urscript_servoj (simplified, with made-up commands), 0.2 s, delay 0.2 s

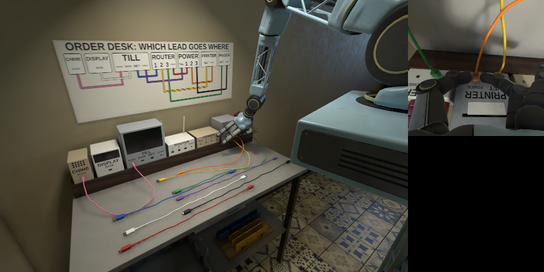R joints 30 62 -2 103 -48 -17 -62, 725 -340 897, 48 -6 -88, 15 99 1, 15, tips 0 -20 158, 30 125 156, 0 18 160, -30 126 156. Torso joints 734. Base. Camera 67 530 1366, 68 -62 -40, -68 -73 -2
servoj([0.5231, 1.0780, -0.0273, 1.7961, -0.8335, -0.2912, -1.0820])
rq_move(229)
set_thumb([0.000, -0.020, 0.158])
set_index([0.030, 0.125, 0.156])
set_middle([0.000, 0.018, 0.160])
set_ring([-0.030, 0.126, 0.156])
set_torso([0.734])
set_base([0.000, 0.000, 0.0000])

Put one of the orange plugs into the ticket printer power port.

servoj([0.5062, 1.0698, -0.0579, 1.8360, -0.8076, -0.3306, -1.0994])
rq_move(230)
set_index([0.030, 0.126, 0.156])
set_ring([-0.030, 0.125, 0.157])
set_base([0.000, 0.000, -0.0002])
